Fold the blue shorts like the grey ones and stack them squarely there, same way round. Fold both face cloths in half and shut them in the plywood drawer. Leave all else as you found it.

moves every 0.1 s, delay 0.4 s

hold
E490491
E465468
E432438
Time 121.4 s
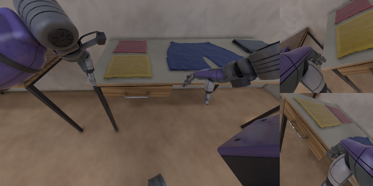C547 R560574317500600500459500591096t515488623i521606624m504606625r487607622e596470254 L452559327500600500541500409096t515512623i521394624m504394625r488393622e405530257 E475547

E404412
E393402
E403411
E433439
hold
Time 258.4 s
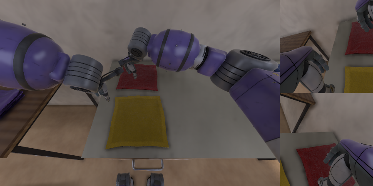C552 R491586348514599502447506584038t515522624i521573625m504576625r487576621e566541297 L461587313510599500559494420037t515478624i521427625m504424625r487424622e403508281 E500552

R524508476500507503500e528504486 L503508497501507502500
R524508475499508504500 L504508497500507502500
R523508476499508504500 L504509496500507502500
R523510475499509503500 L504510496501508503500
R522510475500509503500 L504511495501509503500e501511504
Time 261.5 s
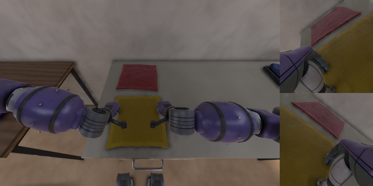C552 R527617301500600500498500600043t515518624i521575625m504575625r487576621e603562267 L470617301500600500501500400042t515481624i521425625m504425625r487424622e401539282 E500552

Rt500505500i500496500m500495500r500495500 L500502500501500500500t500495500i500504500m500504500r500505500
R500502500501500500500t500505500i500495500m500495500r500495500 Li500506500m500505500r500505500
Rt500505500i500494500m500495500r500495500 Lt500495500i500506500m500505500r500505500
Rt500505500i500495500m500495500r500495500 Lt500495500i500506500m500505500r500505500
Rt500505500i500494500m500495500r500495500 Lt500495500i500506500m500505500r500505500
Rt500506500i500494500m500495500r500495500 Lt500495500i500507500m500505500r500505500
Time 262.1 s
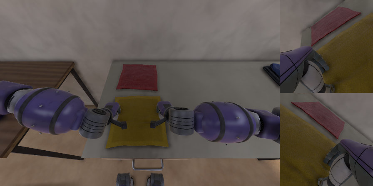C552 R527617302500600500499500600038t515520625i521573626m504573625r487572621e603562267 L470617301500600501501501400037t515479625i521427626m504427625r487427622e401540282 E500552

Rt500506500i500494500m500495500r500495500 Lt500494500i500507500m500504501r500505500
Rt500506500i500494500m500495500r500495500 Lt500494499i500507499m500505500r500505500
Rt500507500i500493500m500495500r500495500 Lt500493499i500508499m500505500r500505500
Rt500507500i500493500m500495500r500495500 Li500507500m500505500r500505500
R501503500t500508499i500493499m500495500r500495500 Lt500494500i500506500m500505500r500505500
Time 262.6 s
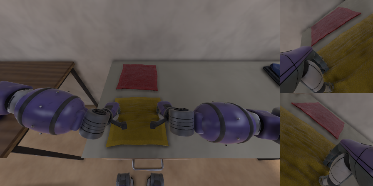C552 R527617302500600501499499600025t515525625i521565626m504565625r487564621e603562267 L470617301500600501501501400025t515475625i521435626m504435625r487435622e401540282 E500552

Rt500508499i500492499m500495500r500495500 Lt500499500i500507500m500505500r500505500
Ri500493499m500495500r500495500 Lt500501500i500507499m500505500r500505500
Rt500503499i500493499m500495500r500495500 Li500507498m500505500r500506500
Ri500493498m500494499r500495500 Li500506498m500505500r500506500
Ri500497499m500494499r500495500 Lm500505500r500506500
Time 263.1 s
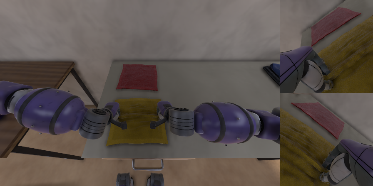C552 R527617301500600501498499600011t515531625i521556626m504558625r487557622e603562267 L470617301501600501501501400011t515470625i521445626m504442625r487443622e401540282 E500552

Rm500494499r500496500 Lm500505500
Rt500504499m500499499 Lt500490498m500502499
Rt502519494i498489496m500496497 Lt502473492i498512495m501505497
Rt504534486i498481491m501492495 Lt504460482i497521489m501509494
Rt506541478i497475487m501489494 L499503499t505458478i498525487m501512493
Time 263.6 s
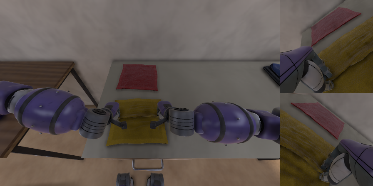C552 R527617302500600502499498600005t515532625i522551626m504551626r487549622e603562266 L470617301501600501501501400007t515472625i521450625m504450625r487452622e401540282 E500552

Rt506540478i498475486m501489494 Lt505460479
Ri498474486m501489494 Li497526486
Rt506539478m502489494 Lt505460479i497526486m501512494
R500501500 L498503499t505459478m501513493
R500496500t505539478i497473486 L499497500
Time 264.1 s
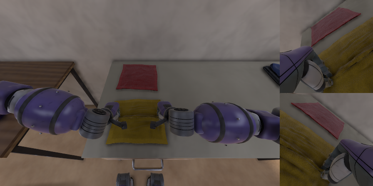C552 R527617302500600502499498600000t515537624i521551626m503549624r487547622e603562266 L471617301501600502501502400000t516466624i521450626m504451625r487453622e401540282 E500552

R500490501499501500500e500493505 L499491501m501513493
R501485504 L499487503
R501484505t505540478m501489494 L499484505500501501500
R500484507500501500500 L499484506
R500484508 L500484507499501500500t504459478
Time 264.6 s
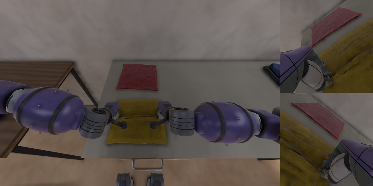C552 R527616301500600501499499600000t515537624i521551626m504549624r487547622e603562266 L470616301501600501501501400000t517465624i521450626m505453625r487453622e401539282 E500552

R500484509 L500485509e497486499
R500485509499501499500m500488494 L500485510e498485500
R500484510 L500484511500501500500
R500484511 L500484511
R500485513 L500485513
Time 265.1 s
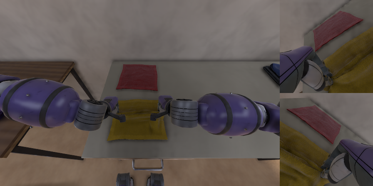C552 R527608305499600501500499600000t515537624i521551626m505549625r487547622e603558269 L470608304500600500500500400000t517465624i522450626m504454624r487453622e399534281 E500552

R500486514 L499485515
R500486514 L500486515
R500486515e499489506 L500486516
R501487516 L500488517
R501488516 L500488518
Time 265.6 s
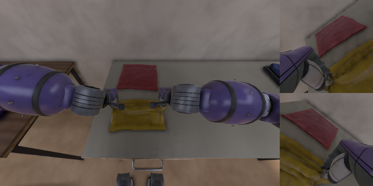C552 R527600310500600500501500600000t516537624i521551626m506548625r487547622e602554273 L470600310500600500499500400000t517464624i522450626m504454624r487453622e398528281 E500552

R500489516 L500488518e504489502
R500489516 L499488518
R500489517 L499490517
R500490517 L500491517
R500492517 L500492518
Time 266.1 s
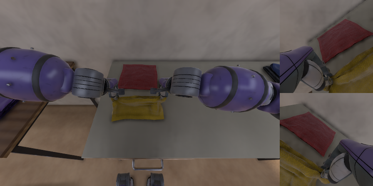C552 R527593318500600500501500600000t516537624i521551626m506548625r487547622e601550276 L471593319500600500499500400000t517464624i522450626m504454624r487453622e398523281 E500552

R501494516 L500493518
R501494517e497493504 L500494517
R500494517 L500495517
R500495516 L499496516
R500497516 L499496516
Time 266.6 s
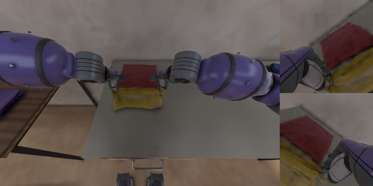C552 R527588327500600500501500600000t516537624i521551626m506548625r487547622e599547278 L470588328500600500499500400000t517464624i522450626m504454624r487453622e400519281 E500552

R501497516 L500496515
R501497515 L500497515
R500498509 L500499509
hold
R500500500
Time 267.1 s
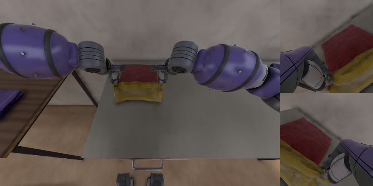C552 R527586336500600500501500600000t516537624i521551626m506548625r487547622e597545281 L471586336500600500499500400000t517464624i522450626m504454624r487453622e402519283 E500552

hold
hold
hold
hold
hold
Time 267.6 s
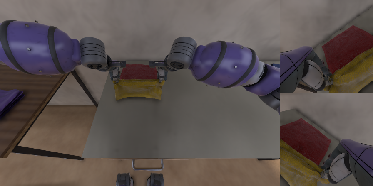C552 R527585339500600500501500600000t516537624i521551626m506548625r487547622e596545282 L471585339500600500499500400000t517464624i522450626m504454624r487453622e403519284 E500552

hold
hold
hold
hold
hold
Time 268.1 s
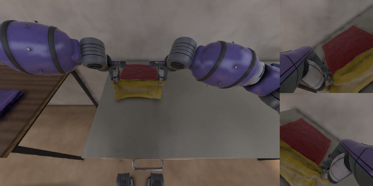C552 R527585339500600500501500600000t516537624i521551626m506548625r487547622e596545282 L471585339500600500499500400000t517464624i522450626m504454624r487453622e403519284 E500552

hold
hold
hold
hold
hold
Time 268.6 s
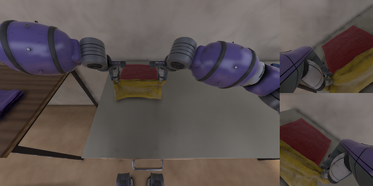C552 R527585339500600500501500600000t516537624i521551626m506548625r487547622e596545282 L471585339500600500499500400000t517464624i522450626m504454624r487453622e403519284 E500552

hold
Li496527485
hold
hold
hold
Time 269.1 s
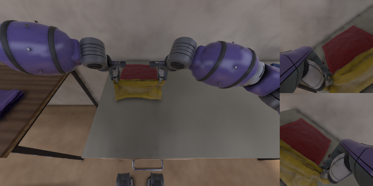C552 R527585339500600500501500600000t516537624i521551626m506548625r487547622e596545282 L471585339500600500499500400000t517464624i522450626m504454624r487453622e403519284 E500552

hold
hold
hold
hold
hold
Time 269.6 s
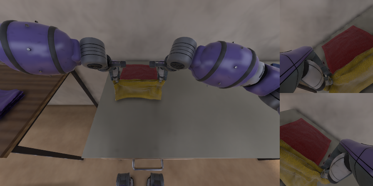C552 R527585339500600500501500600000t516537624i521551626m506548625r487547622e596545282 L471585339500600500499500400000t517464624i522450626m504454625r487453622e403519284 E500552

hold
hold
hold
hold
R500500502503500500500 L500500502503500500500
R500500503507500500500 L500500504506500500500e500498500
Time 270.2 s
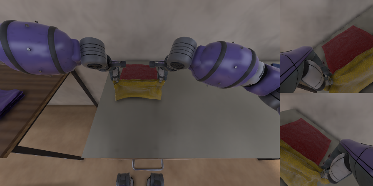C552 R527585339500600500501500600000t516537624i521551626m506548625r487547622e596545282 L471585339500600500499500400000t517464624i522450626m504454625r487453622e403519284 E500552

R501500504509500500500 L499500504508500500500e499500500
R501499505509500500500e505501496 L500499504509500500500
R500499505509500500500 L500499505510500500500
R499498506510500500500 L500499506511500500500
R500501505510500500500 L499501505510500500500
R500499505511500500500 L500500505510500500500
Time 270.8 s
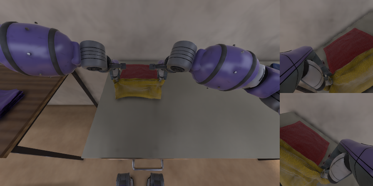C552 R527585340500600508501492600000t516537624i521551626m506548625r487547622e596546281 L471585341500600507499507400000t517464624i522449626m504454625r487453622e403518284 E500552

R500500505511500500500 L500500505510500500500
R500500505510500500500 L500500505511500501500
R501500505510500500500 L500500505510500500500
R500500505510500500500 L500500505509500500500
R500500505509500500500 L499500505509500500500m502512493
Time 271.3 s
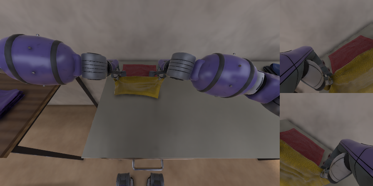C552 R527585344501597525501475597000t516537624i521551626m506548625r487547622e598548279 L471585344501597525499525403000t517463624i522449626m504454625r487453622e402522284 E500552

R500500504508500500500t505540478 L500500504508500500500
R500500503 L500500502505500500500m502512493
R500500501
hold
hold
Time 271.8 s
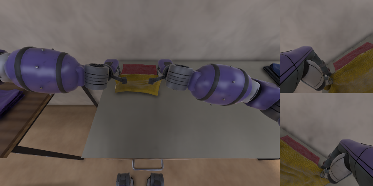C552 R527584347501591542501458591000t516537624i521551626m506548625r487547622e598551277 L471584348501591541499541409000t517463624i522449626m504454625r487453622e401526284 E500552

hold
hold
hold
hold
hold
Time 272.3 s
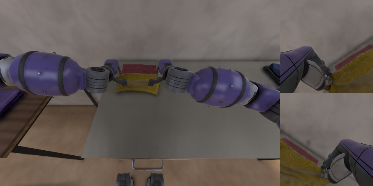C552 R527584348501589545501455589000t516537624i521551626m506549625r487547622e598552277 L471584348501589545499545411000t517463624i522449626m504454625r487453622e401528284 E500552

hold
hold
hold
hold
hold
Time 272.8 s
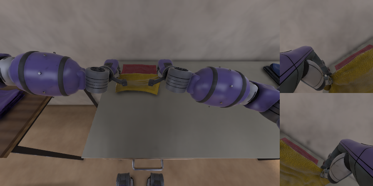C552 R527584348501589545501455589000t516537624i521551626m506549625r487547622e598552277 L471584348501589545499545411000t517463624i522449626m504454625r487453622e401528284 E500552

hold
hold
hold
hold
hold
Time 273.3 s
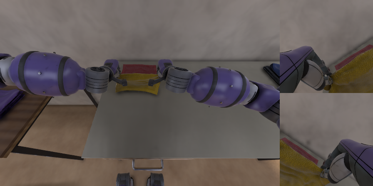C552 R527584348501589545501455589000t516537624i521551626m506549625r487547622e598552277 L471584348501589545499545411000t517463624i522449626m504454625r487453622e401528284 E500552

hold
R500503496 L500503496
R500506492 L500506492
R500507489 L500507490
R500507489e503501497 L499507490e500502500
R500508489 L499507490
R500507490 L500507490
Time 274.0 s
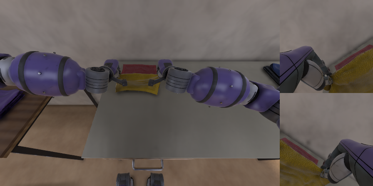C552 R527585347501589545501455589000t516537624i521551626m506549625r487547622e598553277 L471585348501589545499545411000t517463624i522449626m504454625r487453622e401528284 E500552

R501508489 L500508489
R501507488 L500508488
R500508488 L500507488
R500507488 L500507487
R500508487 L500508487
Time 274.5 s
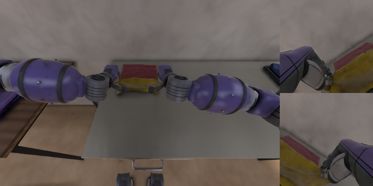C552 R527588342501589545501455589000t516537624i521551626m506549625r487547622e599554275 L471588342501589545499545411000t517463624i522449626m504454625r487453622e401530283 E500552

R500508487499500500500 L499508487e501503500
R500508486 L500508486499500500500
R500508486 L500507487
R500508486499500500500e502502496 L500508486499500500500
R500508487e502501497 L499509486
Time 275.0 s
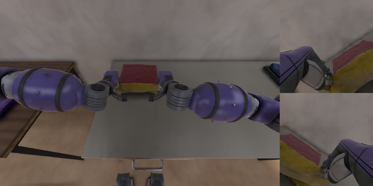C552 R527592335501589545501455589000t516537624i521551626m506549625r487547622e600557272 L471592336501589545499545411000t517463624i522449626m504454625r487453622e400533282 E500552

R500509487499500500500 L500509486499500500500
R500510486498500500500 L500510486498500500500
R500509487498500500500 L500509487498500501500
R500510487498500500500 L500510487498500500500
R500510487498500500500 L500510488498500500500
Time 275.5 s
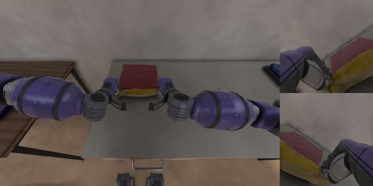C552 R527596328500590544501456590000t516537624i521551626m506549625r487547622e601559270 L471596329501590544499544410000t517463624i522449626m504454625r487453622e400536282 E500552

R500509487 L500510488
R500510488498500500500 L500510488498500500500
R500510489 L500509488498500500500e502504501
R500509489498500500500 L500509488
R500509488 L500509488498500500500
